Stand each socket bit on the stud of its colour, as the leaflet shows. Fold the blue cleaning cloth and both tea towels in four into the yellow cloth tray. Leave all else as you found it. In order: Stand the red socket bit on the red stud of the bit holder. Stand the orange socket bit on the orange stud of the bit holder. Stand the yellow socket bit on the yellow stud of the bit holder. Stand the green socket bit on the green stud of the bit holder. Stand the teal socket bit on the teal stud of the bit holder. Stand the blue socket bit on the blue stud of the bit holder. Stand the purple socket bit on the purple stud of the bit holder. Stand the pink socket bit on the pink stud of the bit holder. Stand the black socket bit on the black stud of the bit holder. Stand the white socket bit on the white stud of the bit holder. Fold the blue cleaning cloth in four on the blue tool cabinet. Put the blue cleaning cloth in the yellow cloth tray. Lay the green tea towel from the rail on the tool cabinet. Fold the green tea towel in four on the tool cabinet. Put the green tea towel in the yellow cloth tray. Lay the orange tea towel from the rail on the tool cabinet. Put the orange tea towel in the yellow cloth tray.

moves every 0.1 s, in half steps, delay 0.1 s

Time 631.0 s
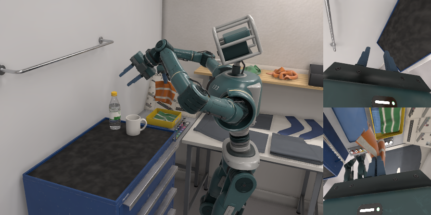C522 R512658755519598506534488593003e575617753 L466600581424564507564577494040e533594513

R508528557504504498500
R508532557504504498500
R509536554505502497500
R508538553505502497500
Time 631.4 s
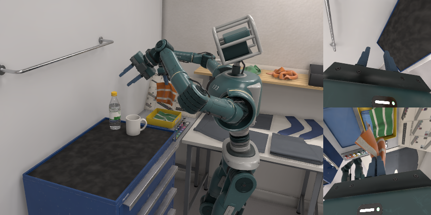C522 R514664767521597508536485592003e577619754 L466600581424564507564577494040e533594513

R508538553504502498500
R508538553504502498500
R510538552505502497500
R510538552505502497500
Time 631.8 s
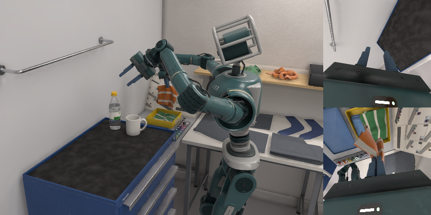C522 R516673779524597510537482591003e576621754 L466600581424564507564577494040e533594513

R508538553504504498500
R509540554504504498500
R508540553505502497500
R509538554505502497500
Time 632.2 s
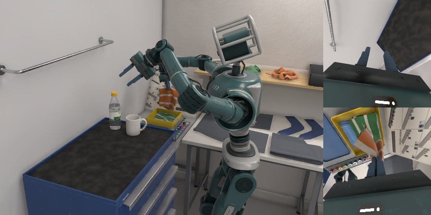C522 R519682791526596512539478590003e573623753 L466600581424564507564577494040e533594513

R509536550505502497500
R507530542
R504522529
R501510515502500499500
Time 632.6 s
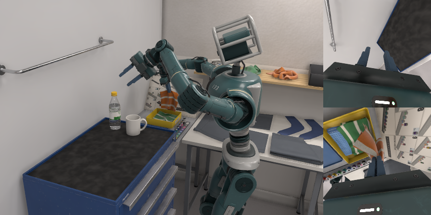C522 R520689801528595514539475589003e567625751 L466600581424564507564577494040e533594513

R500502504
hold
hold
hold
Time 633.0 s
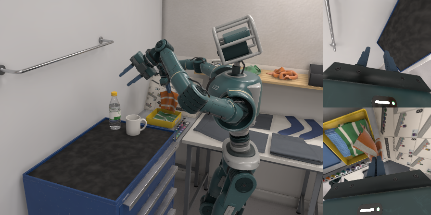C522 R520690802528595515539474588003e565626751 L466600581424564507564577494040e533594513

hold
hold
hold
hold
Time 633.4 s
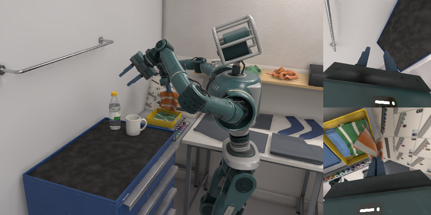C522 R520690802528595515539475588003e565626751 L466600581424564507564577494040e533594513

hold
hold
hold
hold
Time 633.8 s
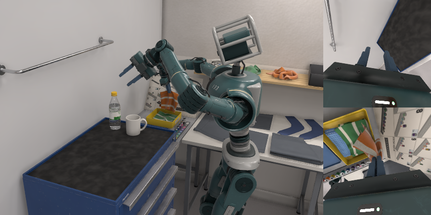C522 R520690802528595515539475588003e565626751 L466600581424564507564577494040e533594513

hold
hold
hold
hold
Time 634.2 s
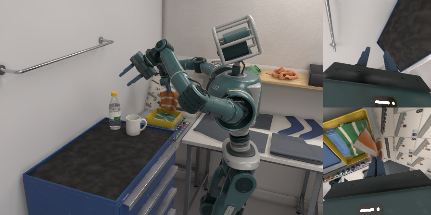C522 R520690802528595515539475588003e565626751 L466600581424564507564577494040e533594513

hold
hold
hold
hold
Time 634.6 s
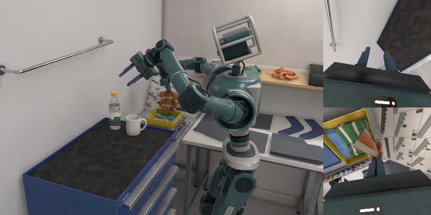C522 R520690802528595515539475588003e565626751 L466600581424564507564577494040e533594513

hold
hold
hold
hold
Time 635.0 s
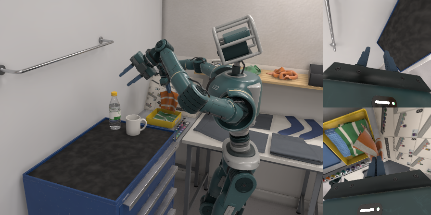C522 R520690802528595515539475588003e565626751 L466600581424564507564577494040e533594513

hold
hold
hold
hold
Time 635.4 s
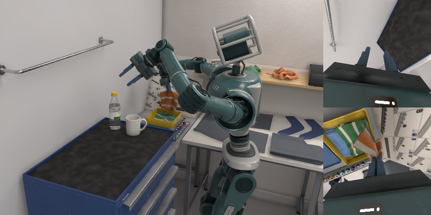C522 R520690802528595515539475588003e565626751 L466600581424564507564577494040e533594513

hold
hold
hold
hold
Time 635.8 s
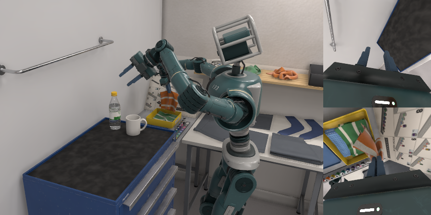C522 R520690802528595515539475588003e565626751 L466600581424564507564577494040e533594513

hold
hold
hold
R500506500
R500514500501500502500
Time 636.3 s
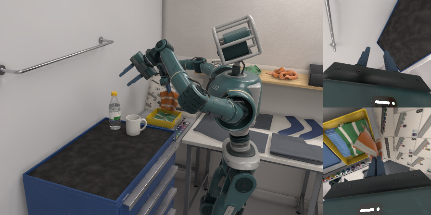C522 R520690802528595515539475588003e565626751 L466600581424564507564577494040e533594513

R498522501
R499528503
R499530503503502501500
R498530501
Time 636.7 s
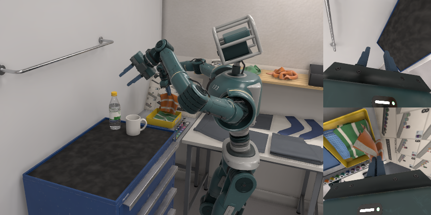C522 R520695803528595515539474588003e564628751 L466600581424564507564577494040e533594513

R498530501501500502500
R497528499
R497526495503500501500
R494524489
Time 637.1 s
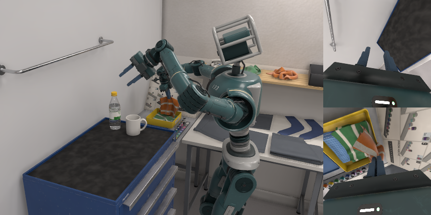C522 R520702802527595516540474588003e563630750 L466600581424564507564577494040e533594513

R494520485501500502500
R490516481
R490516478501500502500
R489516476
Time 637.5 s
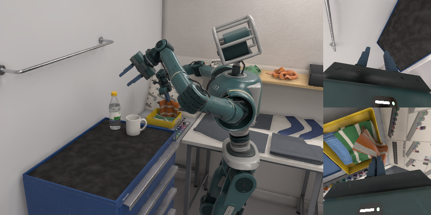C522 R518706799526595517540473588003e564631750 L466600581424564507564577494040e533594513

R491514475501498502500
R489514476499498503500e501496502
R490514478e499494498
R489514476501498502500
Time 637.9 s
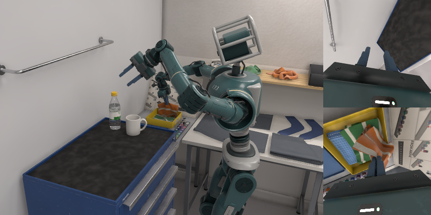C522 R516710794524595518540474588003e565631751 L466600581424564507564577494040e533594513

R491512480
R495510487
hold
hold
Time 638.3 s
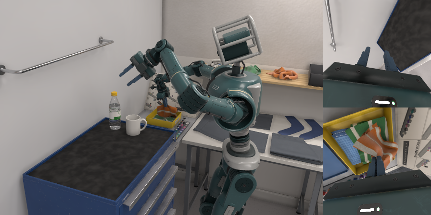C522 R514712790524595519539473588003e564631750 L466600581424564507564577494040e533594513

R500500500
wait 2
R497502495
R494506489
R493510483501498502500
R491512480
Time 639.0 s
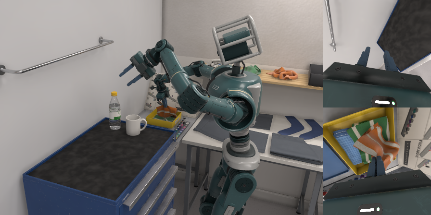C522 R514713789524595519539473588003e564631750 L466600581424564507564577494040e533594513

R490514478499500503500
R489514476499500503500
R490516478502498504500
R491518480
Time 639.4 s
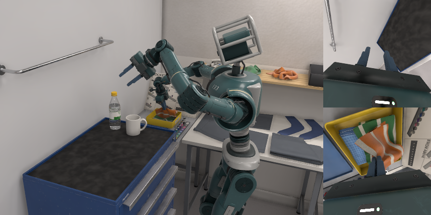C522 R512716784522596519539474588003e564632750 L466600581424564507564577494040e533594513

R492518481501500502500
R492520481499498503500
R493520483499498503500
R493522483502498504500
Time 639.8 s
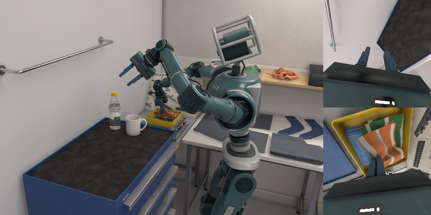C522 R510720780519596520538474589003e563633750 L466600581424564507564577494040e533594513

R491522484502498504500
R494522485
R495524487500500504500
R496524488503500505500
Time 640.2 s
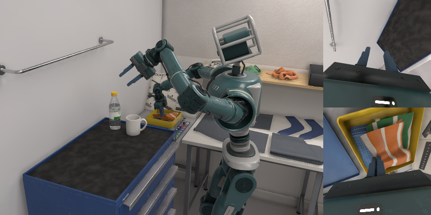C522 R508725776517596521537474589003e562634749 L466600581424564507564577494040e533594513

R496520493
R498514492501500502500
hold
R500502500
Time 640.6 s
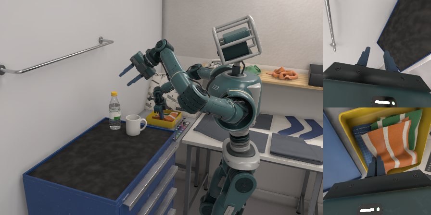C522 R507729774515596522538474589003e561636749 L466600581424564507564577494040e533594513

hold
hold
hold
R499502498499498503500
R497508499
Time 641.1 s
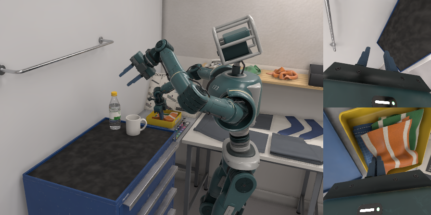C522 R507729774515596522538474589003e561636749 L466600581424564507564577494040e533594513

R497512499500500504500
R495514498501500506500
R497514499501500506500
R497510499500500504500
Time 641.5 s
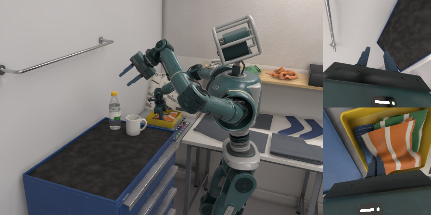C522 R507732774511597522538475589003e562637749 L466600581424564507564577494040e533594513

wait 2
R500500500
hold
R500500500500500500514
R501500502498500501500
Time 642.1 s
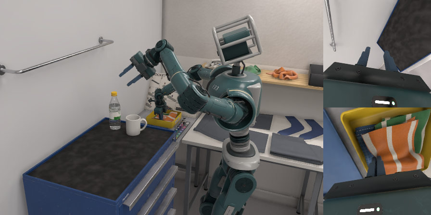C522 R506733774509597522539476589003e562637749 L466600581424564507564577494040e533594513

R501496502496500502519
R501490502495500503500
R499484498495500503500
R499482498496500502500
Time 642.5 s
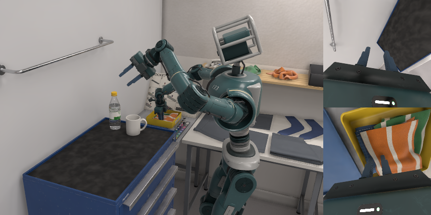C522 R506732774508598520539479590022e563637749 L466600581424564507564577494040e533594513

R497482495496500502500
R497482495494500501500
R500482496494500501500
R501480497496500502500
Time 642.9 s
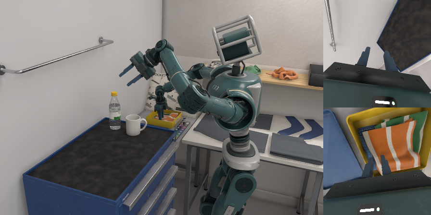C522 R506728773506598516539483590022e565635750 L466600581424564507564577494040e533594513

R502480499495500503503
R502482499494500501500
R502482499494500501500
R501484497495500503500
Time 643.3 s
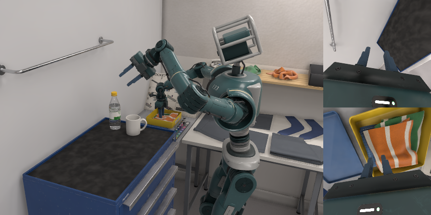C522 R506724773505599512539487591025e568633752 L466600581424564507564577494040e533594513

R502488499496500502500
R504488503496500502500
R506486506496500502507
R510480510494500501500
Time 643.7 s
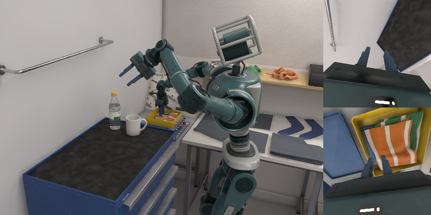C522 R507721772503600509540490591025e570632752 L466600581424564507564577494040e533594513

R513474516492500502512
R515472519493500504500
R514470517493500504503
R512474514492500502500
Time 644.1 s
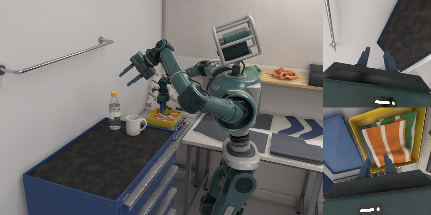C522 R510715776501600504540496592037e575631754 L466600581424564507564577494040e533594513

R510482510494500501500
hold
R501498502
hold
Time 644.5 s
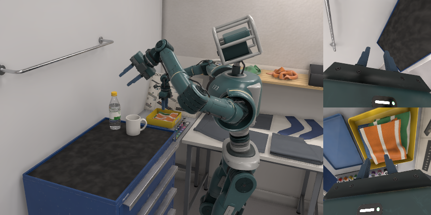C522 R512711778500600500540500592040e578630754 L466600581424564507564577494040e533594513

hold
R509498500504500507504
R520494499506500515511
R533490498508500523500
R541488496511500528509
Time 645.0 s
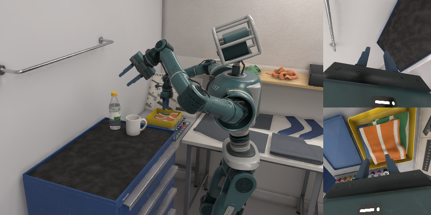C522 R514711778495600502540500592050e584629755 L466600581424564507564577494040e533594513

R546488493512498530500
R546486493512498530507e604498487 Le500500500
R545488494512500530500
R545488494513500532507
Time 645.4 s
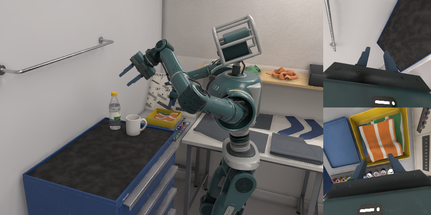C522 R523708777473596511539500592066e606628754 L466600581424564507564577494040e533594513

R548492492512500530500
R549496490512500530506
R549502490512498530500
R552506488513498532506e581514452 Le500500500
